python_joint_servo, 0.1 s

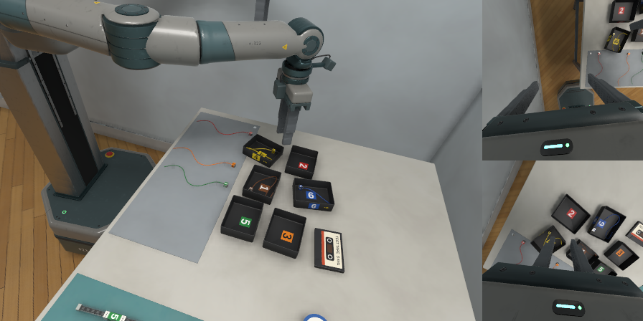R joints 89 17 -90 46 88 -88 7, 812 -206 909, 2 -1 -100, 37 -93 1, 40. L joints 102 21 -84 77 -81 102 -123, 683 107 1084, 0 0 -100, 0 -100 0, 128. Torso joints 669. Camera 779 -852 1397, -9 72 -69, 98 19 7
right.servo_j([1.552, 0.301, -1.563, 0.795, 1.540, -1.540, 0.118])
right.gripper.move(0.040)
left.servo_j([1.777, 0.372, -1.473, 1.346, -1.421, 1.780, -2.142])
left.gripper.move(0.128)
torso.move(0.669)

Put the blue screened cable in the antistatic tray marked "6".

right.servo_j([1.572, 0.339, -1.575, 1.059, 1.574, -1.572, 0.500])
left.servo_j([1.780, 0.372, -1.473, 1.344, -1.420, 1.781, -2.143])
torso.move(0.668)
